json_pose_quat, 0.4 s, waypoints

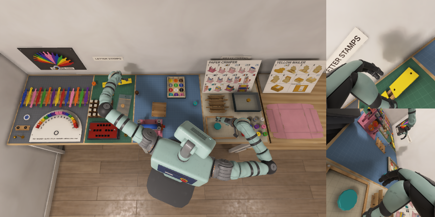R 425 -201 148, 22 -3 -98, 13 99 0, 71, tips 13 -3 105, 20 81 105, 5 81 105. L 480 662 147, 0 0 -100, -84 -54 0, 59, tips 13 -3 105, 20 -75 106, 5 -75 105. Base. Camera -101 64 1420, 34 13 -93, 37 -93 0
{"right": {"position": [0.425, -0.201, 0.148], "rotation": [0.111, 0.066, 0.992, -0.008], "gripper": 0.071, "thumb": [0.013, -0.003, 0.105], "index": [0.020, 0.081, 0.105], "middle": [0.005, 0.081, 0.105]}, "left": {"position": [0.480, 0.662, 0.147], "rotation": [0.001, 0.877, -0.480, -0.001], "gripper": 0.059, "thumb": [0.013, -0.003, 0.105], "index": [0.020, -0.075, 0.106], "middle": [0.005, -0.075, 0.105]}, "base": [0.000, 0.000, 0.000]}

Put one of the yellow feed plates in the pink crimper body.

{"right": {"position": [0.428, -0.200, 0.088], "rotation": [0.114, 0.073, 0.991, -0.007], "thumb": [0.013, -0.002, 0.105]}, "left": {"position": [0.523, 0.675, 0.091], "rotation": [0.000, 0.875, -0.484, 0.002], "gripper": 0.060, "thumb": [0.013, -0.003, 0.104], "index": [0.020, -0.075, 0.105]}}
